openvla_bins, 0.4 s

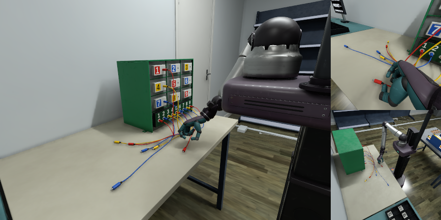R 109 147 758, -21 96 -18, -92 -13 38, 11, tips 18 28 106, 17 66 108, 6 43 74, -10 40 66, -21 39 59. Base. Camera 418, -3 -95 -31

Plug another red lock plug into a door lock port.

127 128 129 128 128 128 30 128 128 128 128 128 128 128 128 128 128 128 128 128 128 128 128 128 128
